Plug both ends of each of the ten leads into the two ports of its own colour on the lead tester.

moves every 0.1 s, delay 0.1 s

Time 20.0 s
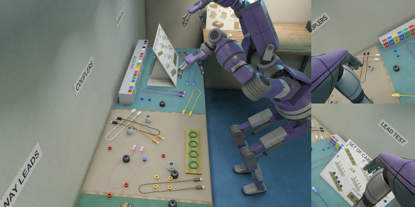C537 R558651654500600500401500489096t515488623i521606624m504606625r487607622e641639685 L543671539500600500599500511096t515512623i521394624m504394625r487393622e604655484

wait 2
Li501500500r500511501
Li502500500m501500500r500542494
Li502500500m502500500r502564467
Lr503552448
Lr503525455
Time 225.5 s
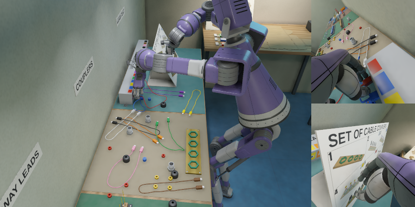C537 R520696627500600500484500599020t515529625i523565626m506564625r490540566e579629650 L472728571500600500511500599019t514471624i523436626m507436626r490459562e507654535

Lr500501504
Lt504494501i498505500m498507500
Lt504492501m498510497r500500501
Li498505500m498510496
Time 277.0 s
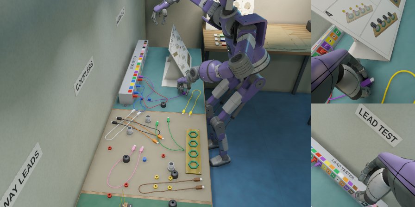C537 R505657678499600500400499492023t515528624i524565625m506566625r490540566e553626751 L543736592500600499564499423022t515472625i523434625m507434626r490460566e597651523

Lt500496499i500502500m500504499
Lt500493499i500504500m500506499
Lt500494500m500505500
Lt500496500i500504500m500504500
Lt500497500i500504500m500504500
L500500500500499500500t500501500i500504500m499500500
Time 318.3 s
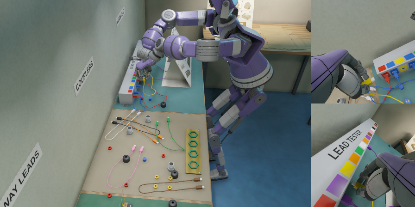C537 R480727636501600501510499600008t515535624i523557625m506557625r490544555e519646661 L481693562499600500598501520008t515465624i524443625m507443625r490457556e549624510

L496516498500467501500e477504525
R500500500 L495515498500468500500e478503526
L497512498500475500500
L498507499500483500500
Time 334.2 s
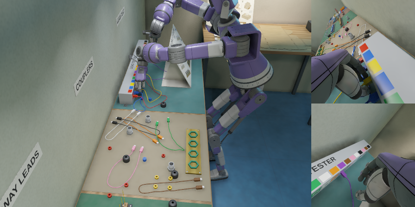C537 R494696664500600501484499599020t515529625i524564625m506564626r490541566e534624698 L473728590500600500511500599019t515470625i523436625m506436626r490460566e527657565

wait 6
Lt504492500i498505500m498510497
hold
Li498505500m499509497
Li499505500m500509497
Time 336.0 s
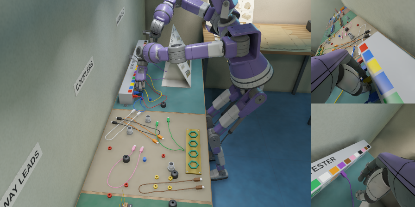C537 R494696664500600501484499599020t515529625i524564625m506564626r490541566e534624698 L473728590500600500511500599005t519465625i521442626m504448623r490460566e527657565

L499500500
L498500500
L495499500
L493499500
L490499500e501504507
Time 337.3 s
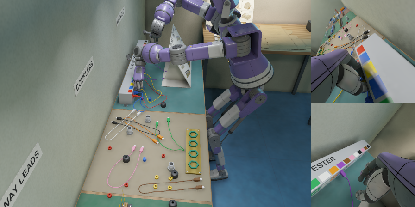C537 R494696664500600501484499599020t515529625i524564625m506564626r490541566e534624698 L471728590502600500511500599005t521465626i521442626m503448623r490460566e528661569

hold
Lt493500499i502501499m503496502
L489498500t492507498i502494499m504487503
L491499500t492509498i503494498m504485503
L495499498i503495498m504484503
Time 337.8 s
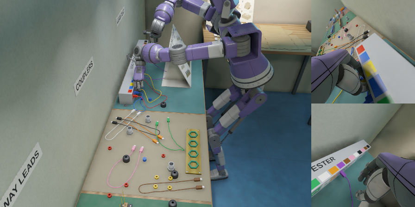C537 R494696664500600501484499599020t515529625i524564625m506564626r490541566e534623698 L471727590502600500511500599011t515467624i523437626m504443624r490460566e528660569

L499498497t500503500m505485503
L503491496t502501501m505487503
L508485498i501499500m504493501
L509477498i500500501m501497501
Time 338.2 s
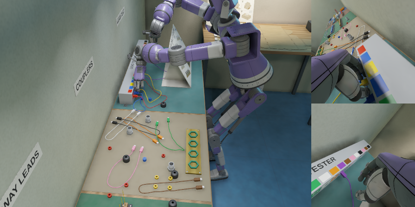C537 R493696664501600501484500599020t515529625i524564625m506564626r490541566e533624698 L472725590500600500511500599025t514472624i525434624m509429626r490460566e527659563

L509474500i499502501m498506499
L506479500i498502501m496508499
L503486500
L502494500
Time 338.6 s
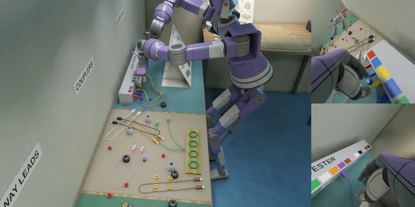C537 R493696664500600501484499599020t515529625i524564625m506564626r490541566e534624698 L475716589500600500511500599022t515471624i524435625m507434626r490460566e527655559

L501497500
hold
hold
R501496497500495500500t500499500i500501501m500502500 L501499502500505500500t500501500i500499500m500499500
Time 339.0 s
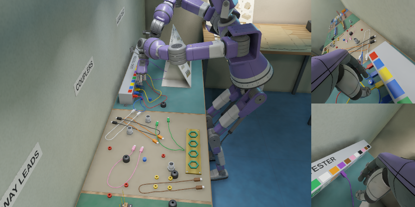C537 R494696664500600501484499599020t515529625i524564625m506564626r490541566e534624698 L476715589500600500511500599021t515471624i523435625m506435625r490460566e527654559

R502491494500488500500 L503497505500511500500
R503485490500479501500i500501500 L506494508500521500500
R505480486500472500500 L508492511500528500500e500487482
R505476483500468500500 L509492513500532500500
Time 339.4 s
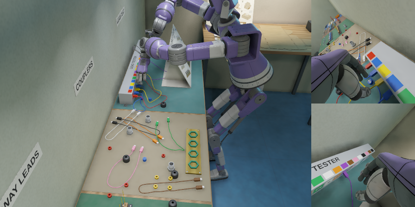C537 R494692661500600501464499593023t514528625i524565626m506566626r490541566e536620701 L477714592500600500532500595022t515472624i524435625m506434625r490460566e527652554

R506476483500467500500e515486513 L509491514500533500500
R505476483500466500500e516488514 L510491514500535500500
R506475483500466500500e517490515 L510491514500535501500
R506475483500467500500e517493516 L510491513500534501500
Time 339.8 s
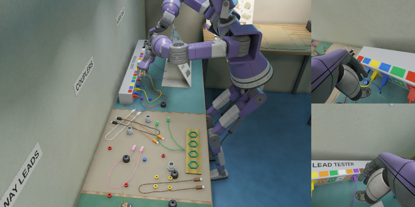C537 R497682654500600501425499566023t514528625i524566625m506566626r490541566e542616706 L481710597499600500572501569022t515472624i524435625m506434625r490460566e528646545

R506475483500467500500 L509491513500534500500
R505477483500467500500e514507518 L509491513500533500500
R505476483499466500500 L509492513500531500500
R505477484500466499500 L507494510500524500500e505493486
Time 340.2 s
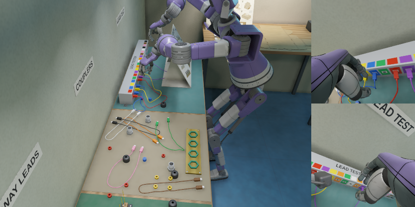C537 R499672647499600501403499525023t514528625i524566625m506566626r490541566e549617713 L485706603499600500596501528022t515472624i524435625m506434625r490460566e530643537

R505475484500466500500 L504495507501517500500e504493490
R505476484500467500500 L502498503501508500500
R505478485499469500500
R504482488499475500500 L500499500500500500500
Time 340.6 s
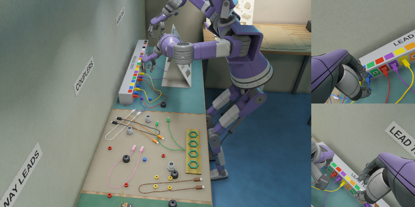C537 R501662640499600500403499477023t514528625i524566625m506566626r490541566e553617717 L487705605498600500600502507022t515472624i524435625m506434625r490460566e531641535

R503489492500483500500
R501494496
R500498498500497500500
R500500500
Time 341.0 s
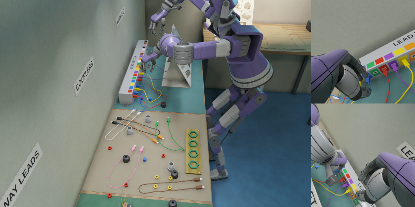C537 R502657637499600500409499458023t514528625i524566625m506566626r490541566e553618717 L487705605498600500600502507022t515472624i524435625m506434625r490460566e531641535

hold
hold
hold
B500501503
B502503513
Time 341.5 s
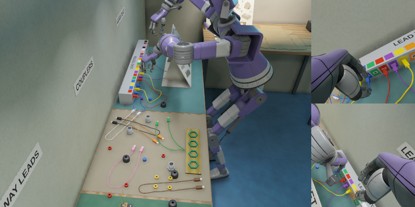C537 R502657637499600500410499457023t514528625i524566625m506566626r490541566e553618717 L487705605498600500600502507022t515472624i524435625m506434625r490460566e531641534

B505507528
B508511544
B510514556
B511516566
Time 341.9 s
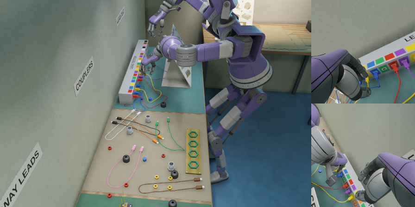C537 R498657623499600499414499449023t514528625i524566625m506566626r490541566e539618705 L486705590498600500599502517022t515472624i524435625m506434625r490460566e538641521

B512518572
B512519577
B512519576
B512519575
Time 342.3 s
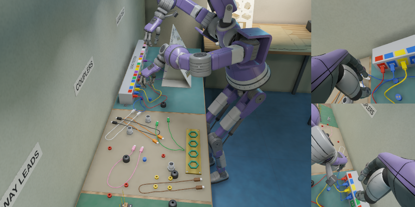C537 R494657590499600499426499433023t514528625i524566625m506566626r490541566e517618679 L489705556498600500593502536022t515472624i524435625m506434625r490460566e554641498

B511517568
B510514556
B508511545
B505507532
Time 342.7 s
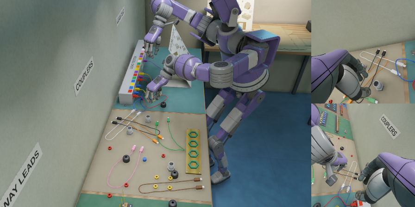C537 R496657561499600499440499420023t514528625i524566625m506566626r490541566e504618654 L498705526498600500585502553022t515472624i524435625m506434625r490460566e571641482

B502503516
hold
hold
hold
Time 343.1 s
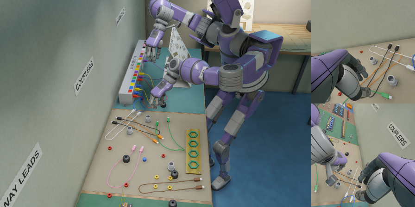C537 R498657555499600499443499418023t514528625i524566625m506566626r490541566e502618650 L501705519498600500583502556022t515472624i524435625m506434625r490460566e574641481

hold
hold
hold
hold
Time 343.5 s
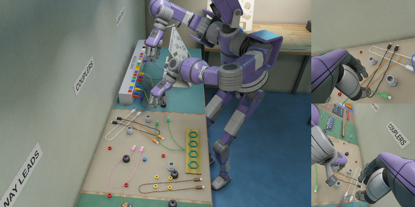C537 R498657555499600499443499418023t514528625i524566625m506566626r490541566e502618650 L500705520498600499583502556022t515472624i524435625m506434625r490460566e574641481

L500504500500505500500
L500509500500511500500
L500517500500519500500
L499522500500526500500
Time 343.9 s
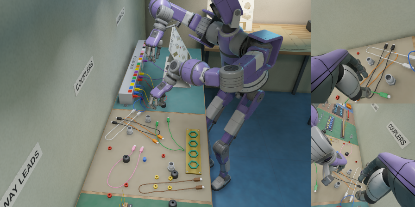C537 R498657555499600499443499418023t514528625i524566625m506566626r490541566e502618650 L500708520498600500590502544022t515472624i524435625m506434625r490460566e576643479

L499526500500531500500e514509490
L499527500500532500500e512507492
L500530500500527500500e508510495
L500532500500522501500e504513498
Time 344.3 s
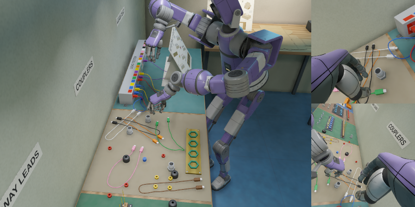C537 R498657555499600499443499418023t514528625i524566625m506566626r490541566e502618650 L500719520499600500600501503022t515472624i524434625m506434625r490460566e581647476

L500526500501513501500
L500517500501505500500
L500508500
L500503500500500500500
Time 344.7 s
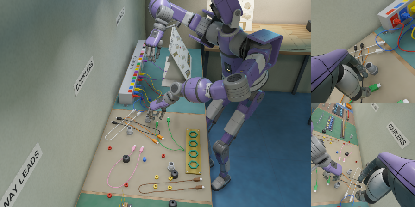C537 R498657555499600499443499418023t514528625i524566625m506566626r490541566e502618650 L500727520499600501600501491022t515472624i524434625m506434625r490460566e581651476

hold
hold
L500503500500502500500
L500507500500504499500
L499513501499506499500
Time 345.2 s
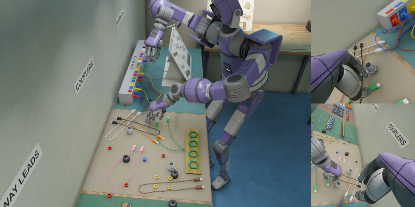C537 R498657555499600499443499418023t514528625i524566625m506566626r490541566e502618650 L500728520499600501599502490022t515472624i524434625m506434625r490460566e581651476

L498516501499507499500
L499517501
L500514500500502500500
L501510500
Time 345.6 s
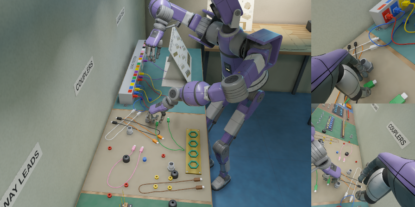C537 R498657555499600499443499418023t514528625i524566625m506566626r490541566e502618650 L500734520500600500598500482022t515472624i524434625m506434625r490460566e579654477

L500506500
hold
hold
hold
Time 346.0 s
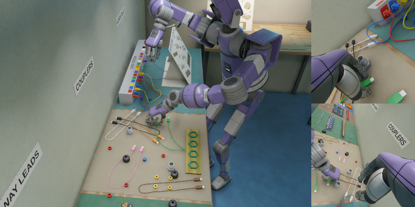C537 R498657555499600499443499418023t514528625i524566625m506566626r490541566e502618650 L500736520500600500598500482022t515472624i524434625m506434625r490460566e579655477

Lt500495500i500505500m500505500
hold
Lt500495500i500505500m500505500
Lt500495500i500505500m500505500
Lt500496500i500505500m500505500
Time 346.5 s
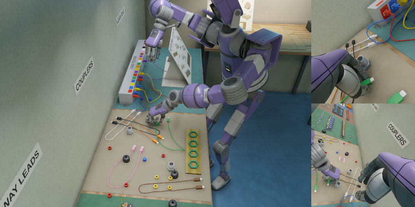C537 R498657555499600499443499418023t514528625i524566625m506566626r490541566e502618650 L500736520500600500598500482012t515467625i524440626m506440626r490460566e579655477

Lt500500499i500506500m500506500
Lt500496499i500502499m500502499
Lt501489496i499503498m500503497r500500497
Lt502482495i499504498m500504497
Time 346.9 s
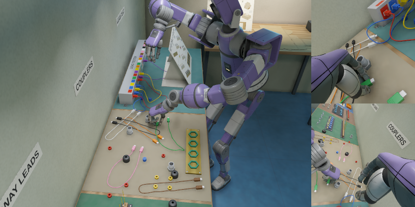C537 R498657555499600499443499418023t514528625i524566625m506566626r490541566e502618650 L500736520500600500598500482009t515467624i524442625m506442626r490460566e579655477

Lt502484495i499506498m500505497r500500497
R501503499500497500500 L500498500m499507497r500500497
R502508497500492500500 L500494500t501487496i498508497r500500497
R504516493500484500500 L500488500r500500497
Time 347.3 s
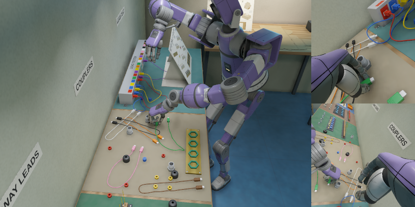C537 R498659554499600499447499415023t514528625i524566625m506566626r490541566e502619650 L500735520500600500598500482008t515465624i524441626m506441625r490460561e579654477

R507525489500476500500 L500480500e500483498
R509532487500469500500 L501473494r500499497
R509534487500467500500 L503469485
R509534486500467500500 L506469474
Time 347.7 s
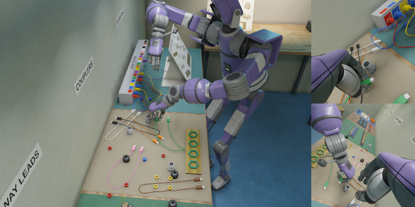C537 R501671549499600499484499401023t514528625i524566625m506566626r490541566e499626648 L500726518499600500598500482008t515465624i523442625m506442625r490459558e581647475

R510534485499466500500e491517483 L509470462r500499498
R510534485499466500500e490517479 L510474456501500500500
R509534486500466500500e490520475 L510475454
R509534486500466500500e490524470 L508478461
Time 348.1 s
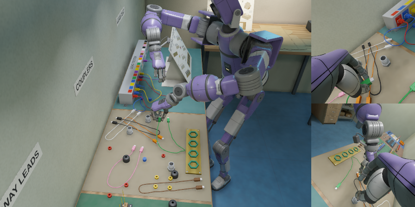C537 R505685543500600499532499405023t514528625i524566625m506566626r490541566e494634640 L504714501499600500598501482008t515465624i523442625m506442625r490458556e592638470

R509534486500466500500e492523468 L506485473500500500500
R510535486500465500500e494524465 L503491484
R509533485499466501500e496523460
R509536486500466500500e499525460 L501503499r500499499
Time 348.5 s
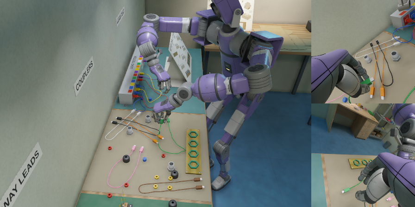C537 R509699537501600499572499431023t514528625i524566625m506566626r490541566e492643625 L505709493499600501598501482008t515465624i523442625m506442625r490458556e597636468

R509534486500466500500e502523456
R510533485499466501500e506522455
R510535486500467501500e509521454 L501501500
R509534487500469501500e512519455
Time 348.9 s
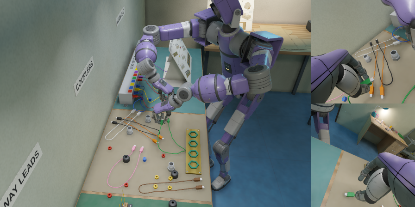C537 R513713531501600499596498473023t514528625i524566625m506566626r490541566e494653606 L505710493499600500598501482008t515465624i523442625m506442625r490457555e597636468

R508537489500473500500e514520459
R506534492499480500500e513518470
R503526496
R500513499500497501500
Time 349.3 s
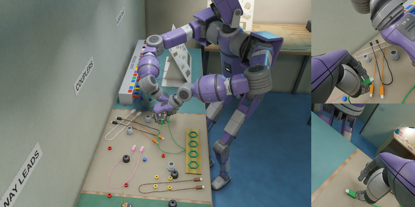C537 R516726528502600500600498501023t514528625i524566625m506566626r490541566e498660594 L506709493499600500598501482008t515465624i523442625m506442625r490457555e597636468

hold
hold
hold
R499503499
R499507498500500501500
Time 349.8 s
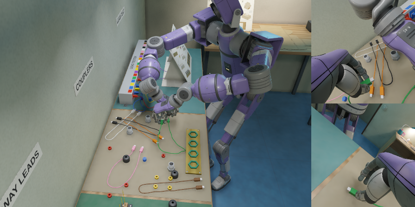C537 R516727528501600500600499502023t514528625i524566625m506566626r490541566e499661593 L506709493499600500598501482008t515465624i523442625m506442625r490457555e597636468

R500513498
R500516497500500501500
R500516498
R500513499
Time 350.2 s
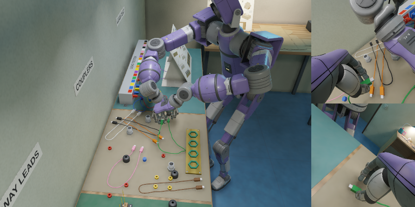C537 R515733527500600500600500502023t514528625i524566625m506566626r490541566e501664591 L506710493499600500598501482008t515465624i523442625m506442625r490457555e597636468

R500509500
R500506500
R500503500
hold
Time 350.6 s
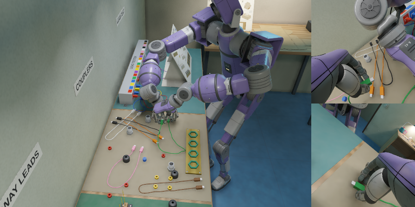C537 R515736527500600500600500502023t514528625i524566625m506566626r490541566e501666591 L506709493499600500598501482008t515465624i523442625m506442625r490457555e597636468

hold
Rt501504500i500497500m500496500
Rt501506500i500495500m500494500
hold
Rt500505500i500495500m500494500
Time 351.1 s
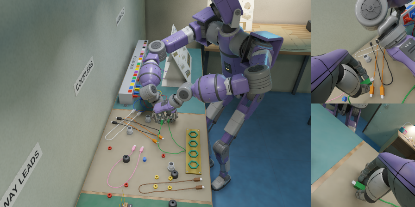C537 R515736527500600500600500502015t515532625i524562625m506562626r490541566e501666591 L506709493499600500598501482008t515465624i523442625m506442625r490457555e597636468

Rt500505500i500495500m500494500
Rt500501500i500495500m500497500
Rt500504498i500499499m500498498
Rt501510496i499497498m500496497r500500498
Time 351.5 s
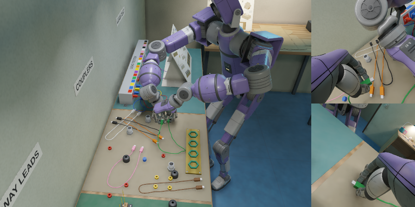C537 R516736527500600500600500502010t515533625i524558626m506559627r490541566e501666591 L506709493499600500598501482008t515465624i523442625m506442625r490457555e597636468

Rt501516495i499495498m500493497r500500497
Rt501515495i499494498m499493497
R501499500i499493498r500500497 L501499499
R501496500m499492496r500500497 L506496494500495501500
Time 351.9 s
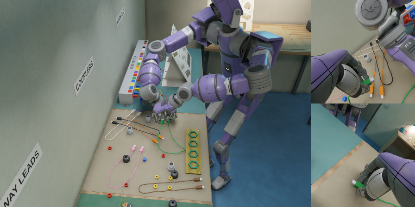C537 R515736527500600500600500502008t515536624i524559625m506559626r490541563e501666591 L506709493499600500598501482008t515465624i523442625m506442625r490457555e597636468

R500490500 L514491486500489501500
R500482500r500501497e495488503 L526483475500481500500
R500474499500501500500e493483504 L535476466500474499500
R499466496500505500500e493482506 L540473461500469500500
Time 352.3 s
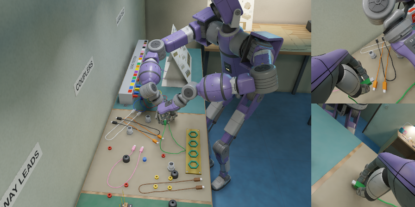C537 R515731527500600500600500501008t515535624i524559625m506558625r490541559e499661592 L513705485498600500600502501008t515465624i523442625m506442625r490457555e609633465

R498461492500511500500m500493497r500501497e493480508 L541472460500467500500
R496460487500520500500e493479509 L540473461500468500500
R494459481500528500500e493479511 L540472462500468499500
R494459479500532499500e493479511 L536468473500467499500
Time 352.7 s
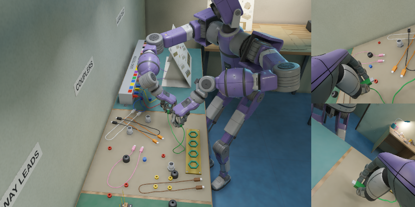C537 R514715523500600500598500481008t515535624i524559625m507558625r490542556e496653595 L529693469498600500589502545008t515465624i523442625m506442625r490457555e627630464

R494460478499532499500e494477510 L528466489500468499500
R493459479499532499500 L509467516500476499500
R493460481499532499500 L490472541500486499500e467474505
R491462486500533499500 L479476555500492499500e452469509
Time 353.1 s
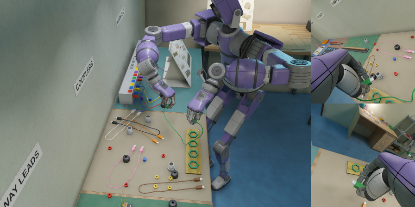C537 R512699514500600499580499440008t515535624i524559625m507558625r490542556e495643599 L538680469498600500565502576008t515465624i523442625m506442625r490457555e625624465

R488464495500533500500 L478480554500494499500e451471512
R484468511499532500500 L483485543500496499500e460479512
R480471526499532500500 L488490530500497499500t500486495m500506497e471486510
R477479540500528499500 L494495515e485493506
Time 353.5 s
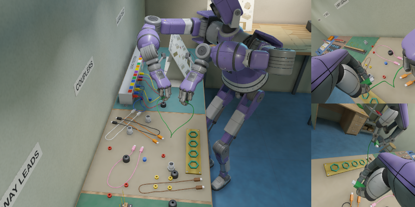C537 R506685514500600499544499410008t515535624i524559625m507558625r490542556e493630612 L530673488499600499559502581008t515465624i523442625m506442625r490457555e609615470

R477483547500524499500
R476486550500523500500
R475486551500523500500e509490556
R476487550501521500500e512492551
